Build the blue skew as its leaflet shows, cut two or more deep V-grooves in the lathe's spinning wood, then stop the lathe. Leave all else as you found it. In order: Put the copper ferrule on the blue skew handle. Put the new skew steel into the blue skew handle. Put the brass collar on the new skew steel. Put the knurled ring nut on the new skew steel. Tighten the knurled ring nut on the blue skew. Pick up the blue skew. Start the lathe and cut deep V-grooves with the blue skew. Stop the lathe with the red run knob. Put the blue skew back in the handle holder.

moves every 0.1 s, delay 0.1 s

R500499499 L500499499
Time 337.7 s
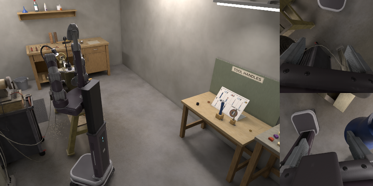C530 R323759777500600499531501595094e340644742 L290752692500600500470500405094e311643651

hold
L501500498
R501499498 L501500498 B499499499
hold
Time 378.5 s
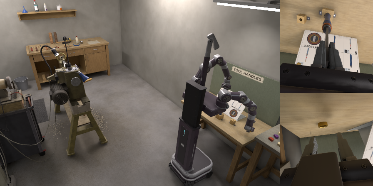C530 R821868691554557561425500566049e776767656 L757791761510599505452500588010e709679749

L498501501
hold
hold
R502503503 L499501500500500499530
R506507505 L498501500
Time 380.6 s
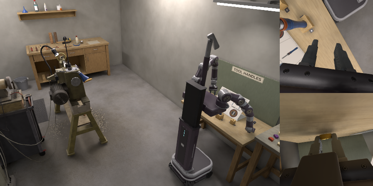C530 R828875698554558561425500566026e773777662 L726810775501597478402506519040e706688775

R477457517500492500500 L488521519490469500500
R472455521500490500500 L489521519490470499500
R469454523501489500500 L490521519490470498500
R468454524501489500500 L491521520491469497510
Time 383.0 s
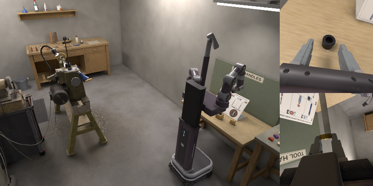C530 R758771750493558581400500492026e738676683 L699866834568557547557499418060e659765798

Re497500499
hold
hold
hold
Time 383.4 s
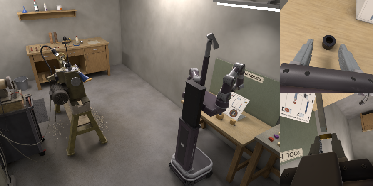C530 R757769751491558581401500489026e737675683 L699866834568557547557500418060e659765796

hold
R499500497 L501498498
hold
hold
R500499498 L500499498
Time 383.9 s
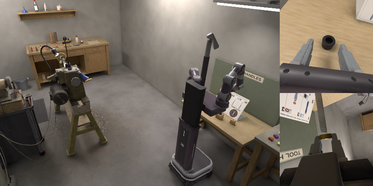C530 R757770751491558581401500489026e737675683 L699866834568557547557500418060e660765796

hold
R500499499
R500499503
R499499509
R499500517
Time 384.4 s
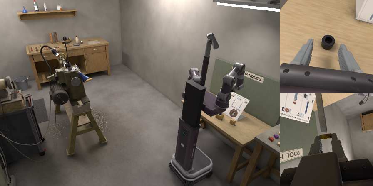C530 R757770751491558581401500489026e737676683 L699866833568557547557500418060e660765796

R500501522
R500502520
R500504513
R500505506
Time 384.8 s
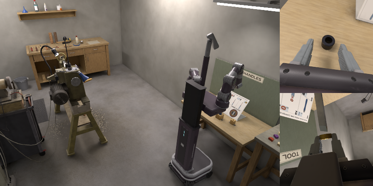C530 R757770760491558581401500489026e737678688 L699866833568557547557500418060e660765796

R500506501
R500507499
R500507498
R500510498
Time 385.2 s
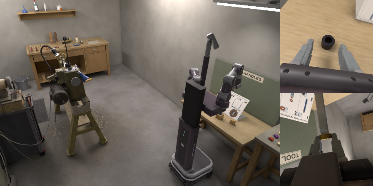C530 R757773762491558581401500489026e738680690 L699866833568557547557500418060e660765796

R500514499
R500522499
R499531498
R500537498
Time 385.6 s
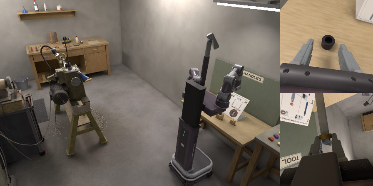C530 R757780762491558581401500489026e741685693 L699866833568557547557500418060e660765796

R500542498
R499543498
R499543498
R499537498
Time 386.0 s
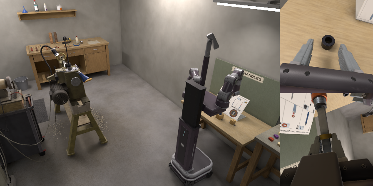C530 R757798762491557581401500489026e748699700 L699866833568557547557500418060e660765796

R500528497
R500517497
R499509498
R499503499
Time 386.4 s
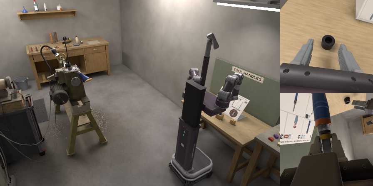C530 R758810762491557581401500489026e751710703 L699866833568557547557500418060e660765796

hold
hold
R499503499499500501526
hold
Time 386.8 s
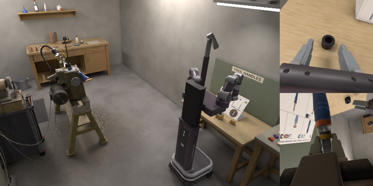C530 R758810762492557582401501489026e751711703 L699866833568557547557500418060e660765796

hold
hold
hold
hold
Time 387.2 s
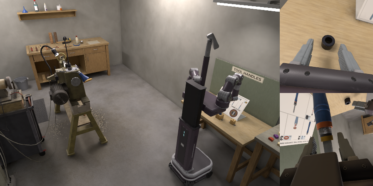C530 R757812762491557581401500489052e751711703 L699866833568557547557500418060e660765796

R500499498
R500498493
R501496486
R502492476499499499500
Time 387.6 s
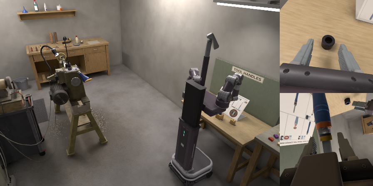C530 R757811761491557581401500489052e752711703 L699866833568557547557500418060e660765796

R502489467498497499500
R501484461495490497500
R500481460492483494500
R499478461489477491500
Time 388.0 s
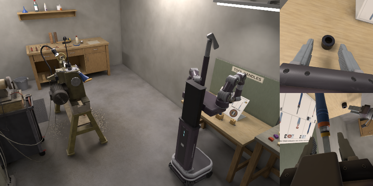C530 R758807749488560579401502483052e754704695 L699866833568557547557500418060e660765796

R498476462488473489490
R498476463488471488500
R499476463489470487489
R500478464489471486500
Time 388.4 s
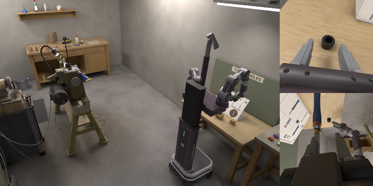C530 R757797733472575561415511448042e753689685 L699866833568557547557500418060e660765796

R500479465488471486500
R501480467487472485500
R502480469488473483500
R502481470488474482500
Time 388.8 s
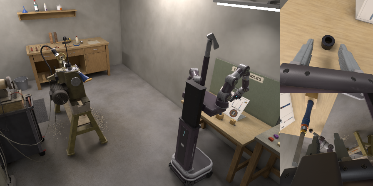C530 R757788719469589535447514417036e745677681 L699866833568557547557500418060e660765796

R503481471488474482500
R504481472488475482500
R504482474489476483500
R503485480491482486500
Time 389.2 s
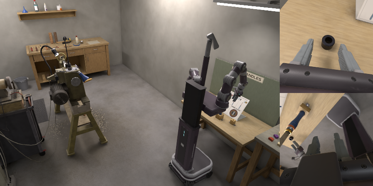C530 R759780707486598510484508402036e733668677 L699866833568557547557500418060e660765796

R503489486494487490500
R502494492497493495500
hold
hold
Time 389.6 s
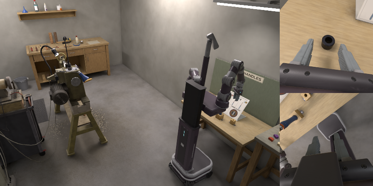C530 R760776701500600500505500400036e726665673 L699866833568557547557500418060e660765796

hold
hold
L504503500500499500500
L509507502
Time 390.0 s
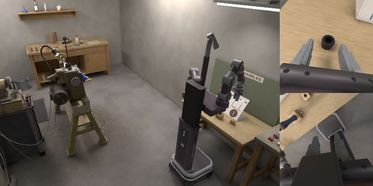C530 R760776701500600500505500400036e726665673 L699866833568557547557500418060e660765796

L515513504500500501500
L519517507500500501500
L518518508
L515515508
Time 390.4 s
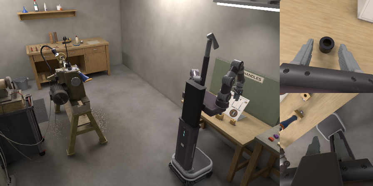C530 R760776701500600500505500400036e726665673 L705872836567557547558500418060e665771795

L509510505
L504505502
L501501500
L501499500
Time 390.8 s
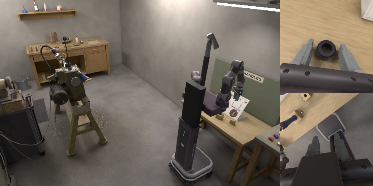C530 R760776701500600500505500400036e726665673 L710877838567558547558500418060e668777794

hold
hold
L499499499500500500460
L499499499500500500460
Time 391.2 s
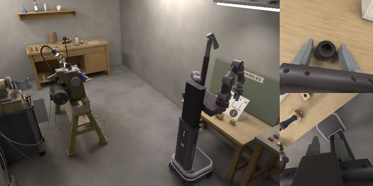C530 R760776701500600500505500400036e726665673 L710877839567558547558500418060e669777794

L499499499500500500460
L500498499500500500490
L500498499500500500490
L500499499500500500490
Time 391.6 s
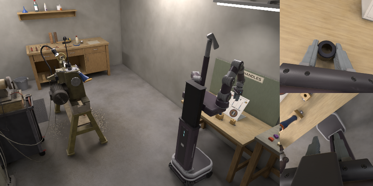C530 R760776701500600500505500400036e726665674 L710877839567558547558500418039e668777794

L500498499
L500491499
L500484499
L500482499
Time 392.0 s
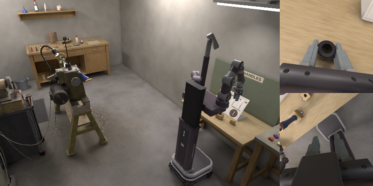C530 R760776701500600500505500400036e726665673 L710875839566558547558500419039e669775795

L500483499
L500489499e500491498
L500495499
hold
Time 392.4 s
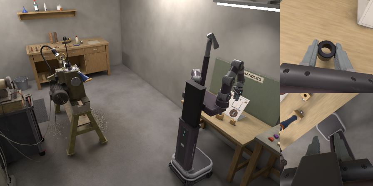C530 R760776701500600500505500400036e726664674 L710870839567558547558500418039e669769796

hold
Re498501499 L499498500e500499500
R500494498e498497499 L499494499e500495499
R500487498e499488500 L500486499e500488499
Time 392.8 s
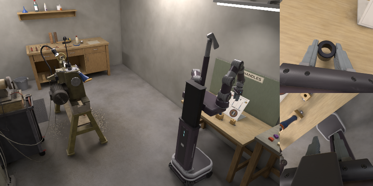C530 R760776701500600500505500400036e726664674 L710869839567558547558500418039e669769795

R499479498e501479501 L500478499e500480500
R499474498e500475500 L500473499e500474501
R499472498e498474499 L499471499e500472501
R500472499e498475498 L500471499e500472501
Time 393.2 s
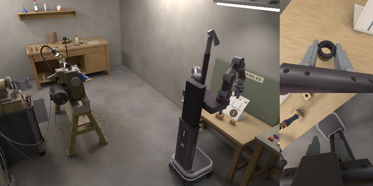C530 R760766701500600500505500400036e725657673 L710860839567558547558500418039e669761795

R500475499e499477500 L500475498e500476500
R500481499e502479502 L500480498e500482499
R500488498e504485503 L499488499e500489499
hold
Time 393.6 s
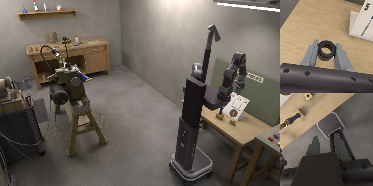C530 R760757701500600500505500400036e725647673 L710850839567558547558500418039e669750795

hold
hold
R499499498
hold
L501495496
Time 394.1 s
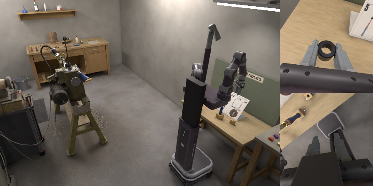C530 R760757701500600500505500400036e726645674 L710850839567558547558500418039e669750795

L504490491500503500500
Re500501500 L508481484500506500500e502482497
Re500501500 L512471474500510500500e503472493
L515463467501512499500
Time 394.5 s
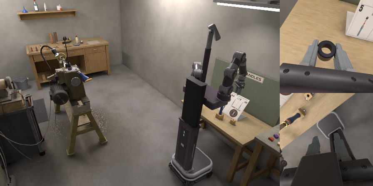C530 R760757701500600500505500400036e726645674 L711847835568558544555500416039e669745795

L517460464501514499500
L518459462500515499500
L517459462499515499500
L517458461500515499500
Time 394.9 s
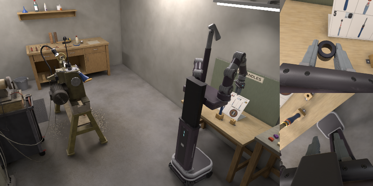C530 R760757700500600500505500400036e726645674 L718831821575558532538501408039e672729792

L518458462500515499500
L518458462500515499500
Re500501500 L517458461500515499500e511460491
Re500501500 L516458461499515499500e512460492
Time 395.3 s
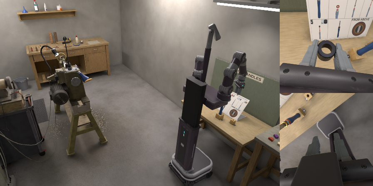C530 R760757701500600500505500400036e726645674 L726813806580558516519501402039e676712787

L516458461499515499500
L517459462500515499500
L517458461500515499500
L516457461499515499500
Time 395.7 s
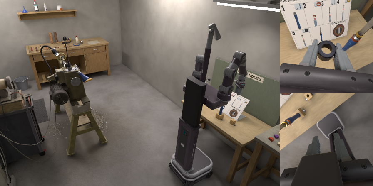C530 R760757700500600500505500400036e726645673 L733796790581558499498501400039e680695781

L516457461499515499500
L515459463499515499500
L514461464500514499500
L512467470500512499500
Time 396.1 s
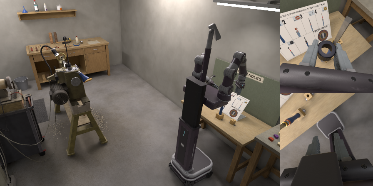C530 R760757700500600500505500400036e726645673 L739779774580558482478500403039e683679771

L508476478499509499500
L504486487499505500500
hold
L500498499
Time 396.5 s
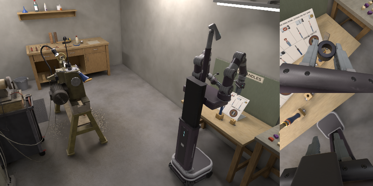C530 R760757700500600500505500400036e726645673 L743769765577558472466500406039e683671765

Re500501500 Le504499505
hold
hold
hold
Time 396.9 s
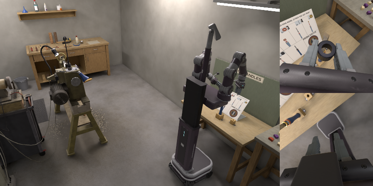C530 R760757700500600500505500400036e726645673 L743769765577558472465500406039e684670766

L505499497
L512499494
L520499491
L525499489
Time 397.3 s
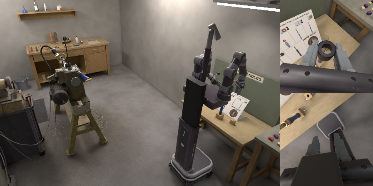C530 R760756700500600500505500400036e726645673 L746769764577558472465500406039e685670765

L526500487
L524501488500500499500
L517504492
L509509496
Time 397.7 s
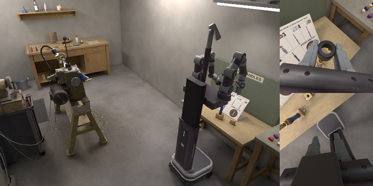C530 R760757700500600500505500400036e725645673 L757769759577558472465500406039e691672762

L503513498
L500514499
L499514500500500500500
L499513500
